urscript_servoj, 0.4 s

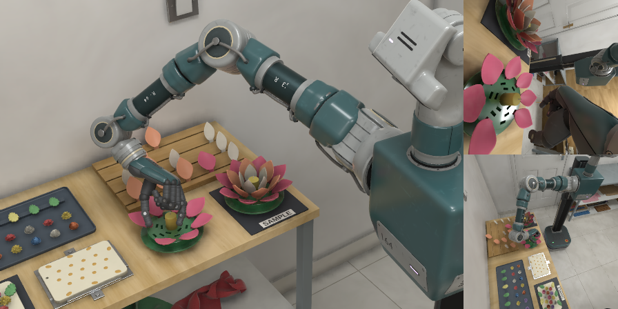R joints -48 117 0 71 -15 95 -16, 379 -434 86, 24 56 -80, -89 46 5, 33, tips 15 14 125, 15 80 126, 6 44 74, -10 40 66, -21 39 59. Torso joints 663. Base. Camera 659 681 1035, -30 -76 -57, -91 40 -5
servoj([-0.8385, 2.0503, -0.0084, 1.2462, -0.2546, 1.6547, -0.2815])
rq_move(167)
set_thumb([0.015, 0.014, 0.125])
set_index([0.015, 0.080, 0.126])
set_middle([0.006, 0.044, 0.074])
set_ring([-0.010, 0.040, 0.066])
set_little([-0.021, 0.039, 0.059])
set_torso([0.663])
set_base([0.000, 0.000, 0.0000])

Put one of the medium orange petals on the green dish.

servoj([-0.7426, 2.0527, -0.0459, 1.2642, -0.2638, 1.6942, -0.2431])
rq_move(171)
set_thumb([0.015, 0.015, 0.125])
set_index([0.015, 0.079, 0.126])
set_base([0.000, 0.000, 0.0004])
